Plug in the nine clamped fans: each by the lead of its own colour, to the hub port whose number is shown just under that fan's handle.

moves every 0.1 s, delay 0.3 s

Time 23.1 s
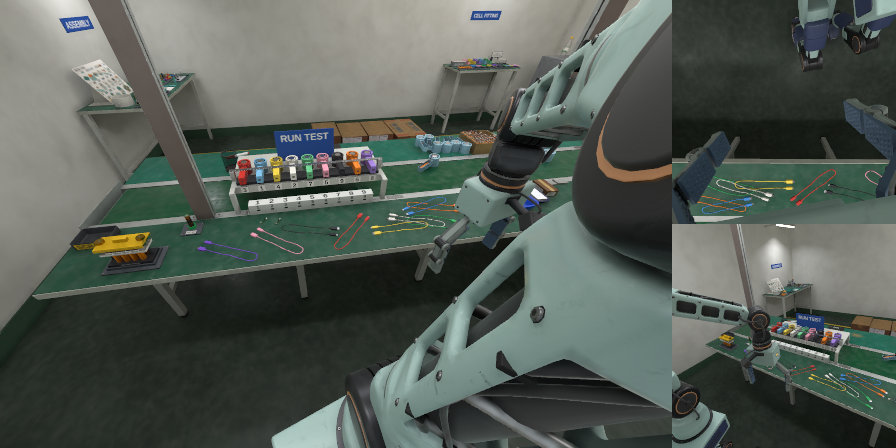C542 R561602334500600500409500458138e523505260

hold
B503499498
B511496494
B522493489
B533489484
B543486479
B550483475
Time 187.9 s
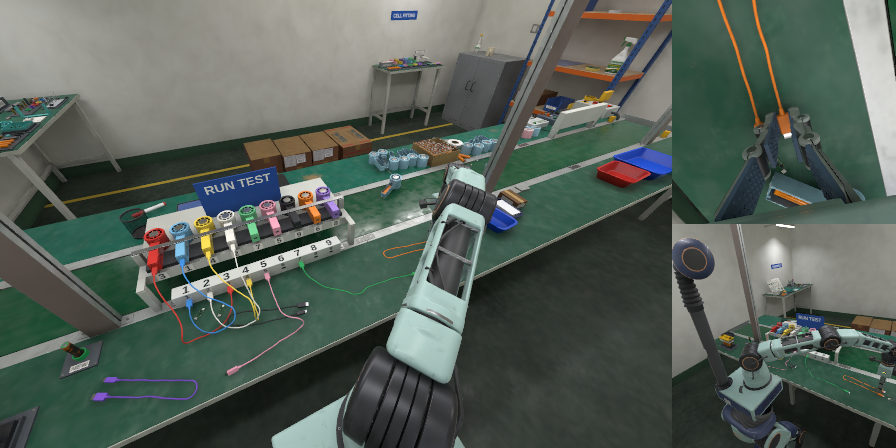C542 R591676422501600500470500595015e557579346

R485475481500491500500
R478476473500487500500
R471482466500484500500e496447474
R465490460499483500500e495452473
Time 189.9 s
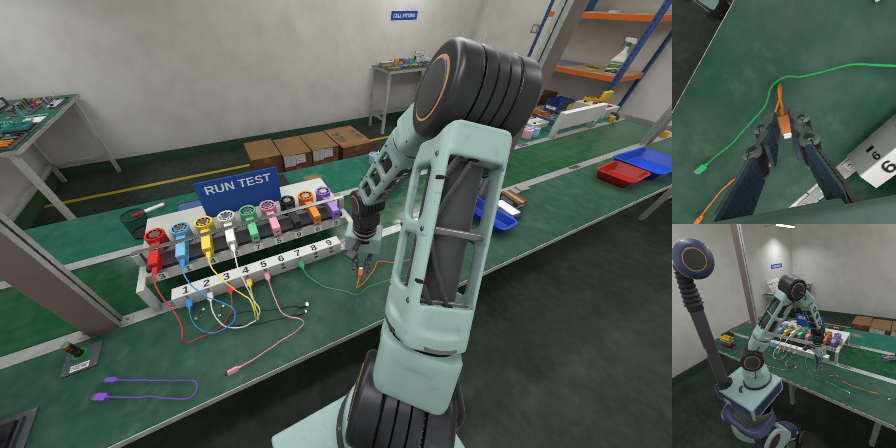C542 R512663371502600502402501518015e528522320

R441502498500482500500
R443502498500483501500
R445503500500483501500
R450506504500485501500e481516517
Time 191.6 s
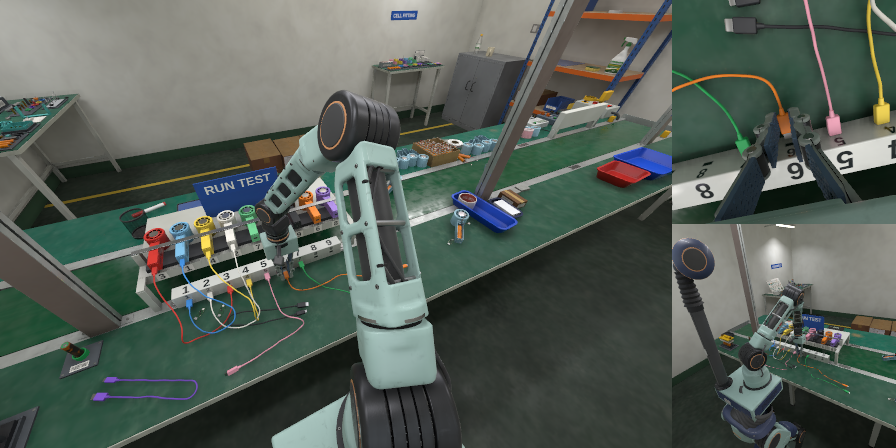C542 R454672377499600503409500459015e503538338

R497499506
R497500505
R497500505500500500500
R497500507
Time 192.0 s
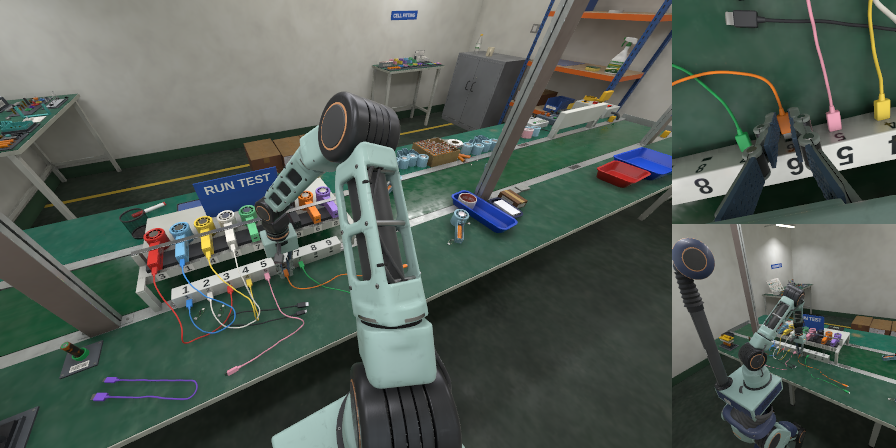C542 R454672379499600503409500458015e503539339

R496500508
R495500510
R494500511
R494500513
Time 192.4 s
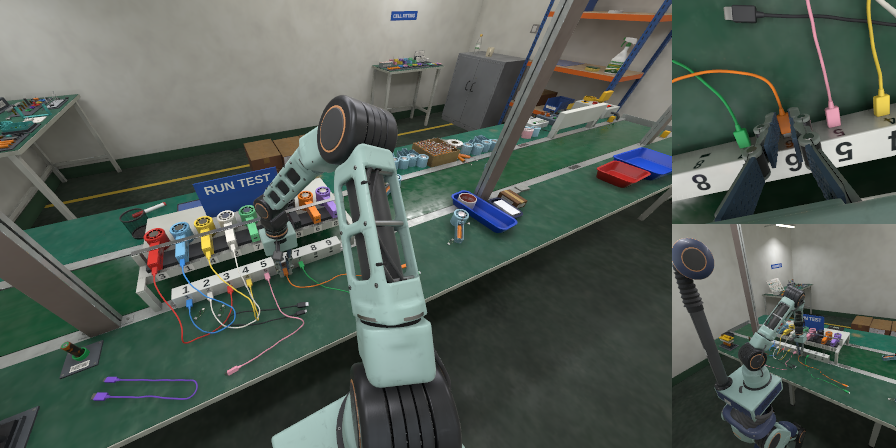C542 R453672380500600501409500458015e502540340

R493500515
R500501500500500500500
hold
hold
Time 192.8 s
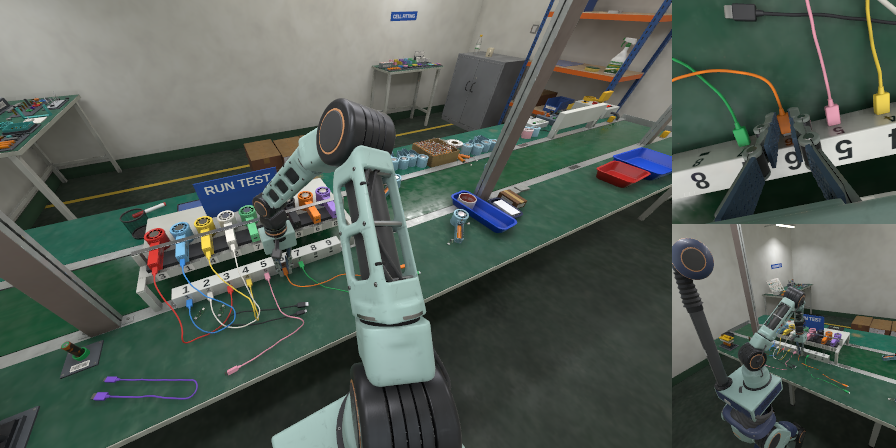C542 R453672381501600500409500458015e502542341

R501501498
hold
hold
R501501498499500500512
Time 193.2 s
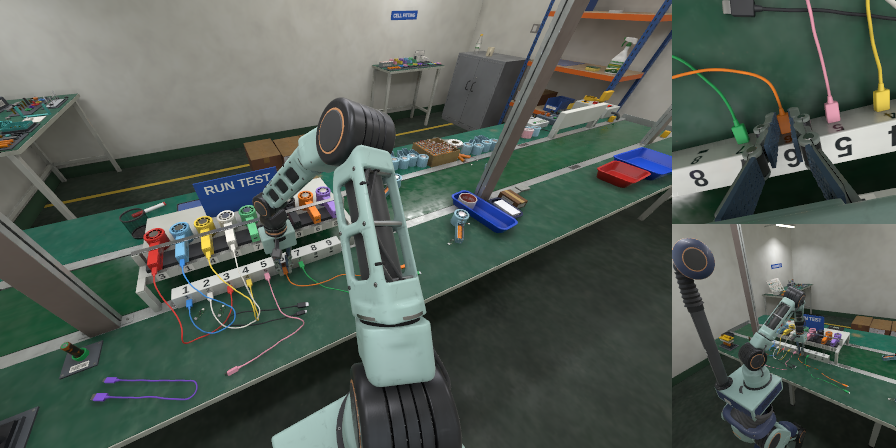C542 R453672381500600501409500458015e502541340

hold
hold
hold
hold
R500497499
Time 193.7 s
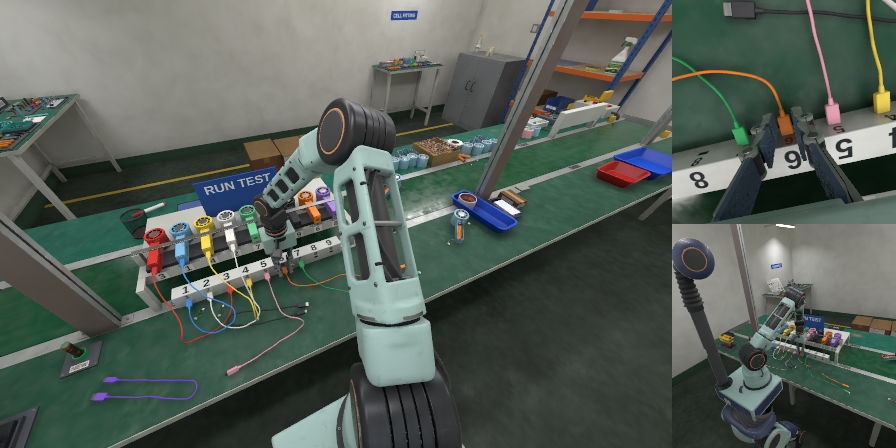C542 R453672381500600500409500458026e502542340

R501494498500501499500
R503491494500506499500
R506489491500512500500
R510488486500523500500
R513490481500532500500
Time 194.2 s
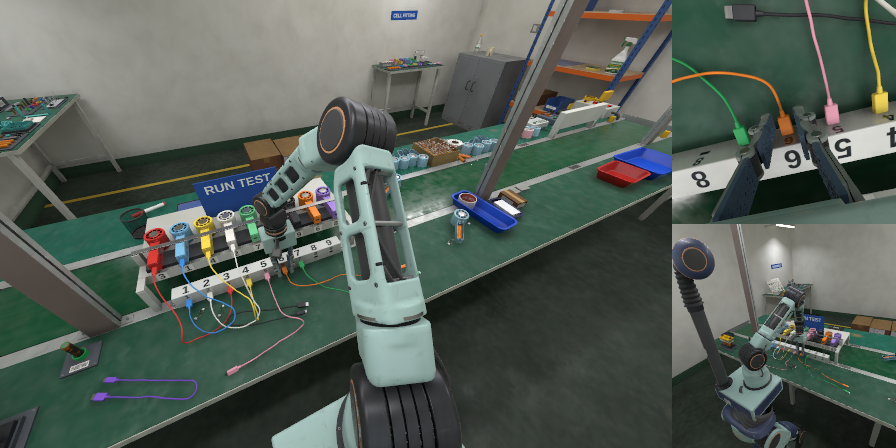C542 R453671380501600500409501458027e502541340

R515493477500540500500
R517494476499545500500e497480479
R517495476499547500500e497482479
R517496476499548499500e495483478
